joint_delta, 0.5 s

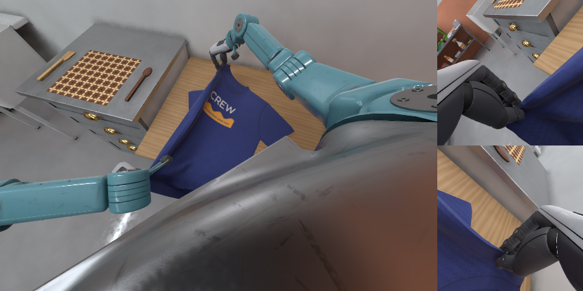R joints 58 31 -27 46 60 -60 -43, 649 -369 928, 7 -7 -99, 85 53 2, 1, tips 14 31 125, 21 47 124, 4 48 126. L joints 74 26 -107 136 36 -116 141, 320 125 930, 0 0 -100, -85 -52 0, 0, tips 16 -35 125, 22 -50 126, 6 -51 125. Torso joints 367. Base. Head -32 65. Camera 101 -32 1401, 37 -23 -90, -52 -85 0

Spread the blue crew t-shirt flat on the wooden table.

R512470522431482507459499t506542480i496476486m501487492 L462511525482477505460499t504461480i496524487m499512493 T549 B500500500
